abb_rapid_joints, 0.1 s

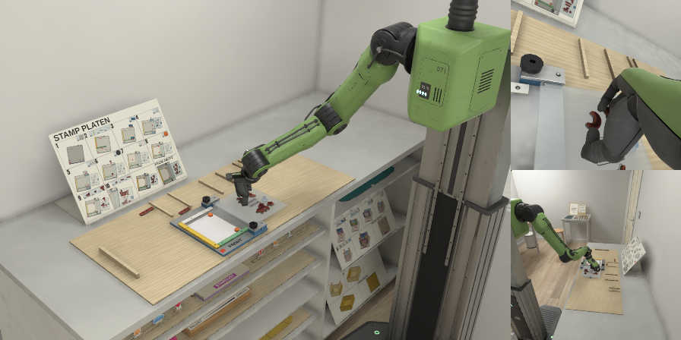R joints -4 34 78 -89 111, 315 -514 28, -1 0 -100, -40 -92 1, 18, tips 18 25 106, 17 70 108, 6 45 63, -11 43 55. Torso joints 853. Base. Camera 1352 770 1067, -57 -66 -49, -77 64 2
MoveAbsJ [-4.1,34.4,77.9,-88.7,111.4], vmax, fine, tool0;
g_MoveTo 17.5;
Set_thumb [17.6,24.8,106.5];
Set_index [16.8,69.8,108.0];
Set_middle [6.5,44.8,63.3];
Set_ring [-10.8,43.4,55.4];
Set_torso [853.4];
Set_base [0.0,0.0,0.0];

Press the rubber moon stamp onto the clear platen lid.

MoveAbsJ [-4.8,34.9,79.9,-90.0,112.0], vmax, fine, tool0;
g_MoveTo 17.1;
Set_thumb [17.5,24.7,106.4];
Set_index [16.8,68.7,108.0];
Set_middle [6.5,43.2,70.5];
Set_ring [-9.8,40.2,61.7];
